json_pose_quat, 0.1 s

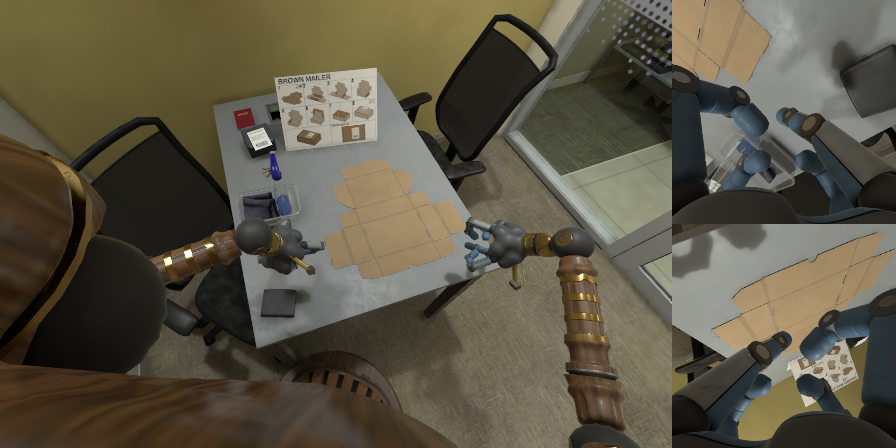R 637 -226 166, 21 56 -80, 28 75 60, 15, tips 0 0 179, 35 0 132, 0 34 132, -34 0 132. L 417 269 169, 31 -12 -94, -84 -49 -22, 15, tips 0 0 178, 34 0 132, 0 -35 132, -34 0 132. Base. Head 20 60. Camera 96 27 1030, 47 17 -87, 34 -94 0
{"right": {"position": [0.637, -0.226, 0.166], "rotation": [0.055, 0.167, 0.934, 0.310], "gripper": 0.015, "thumb": [0.000, 0.000, 0.179], "index": [0.035, 0.000, 0.132], "middle": [0.000, 0.034, 0.132], "ring": [-0.034, 0.000, 0.132]}, "left": {"position": [0.417, 0.269, 0.169], "rotation": [0.030, -0.846, 0.505, -0.167], "gripper": 0.015, "thumb": [0.000, 0.000, 0.178], "index": [0.034, 0.000, 0.132], "middle": [0.000, -0.035, 0.132], "ring": [-0.034, 0.000, 0.132]}, "base": [0.000, 0.000, 0.000], "head": [0.348, 1.044]}

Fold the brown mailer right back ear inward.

{"right": {"rotation": [0.054, 0.167, 0.934, 0.311], "middle": [0.000, 0.035, 0.133]}, "left": {"position": [0.417, 0.268, 0.169], "rotation": [0.030, -0.846, 0.505, -0.166], "gripper": 0.016}, "base": [0.009, -0.021, 0.033]}
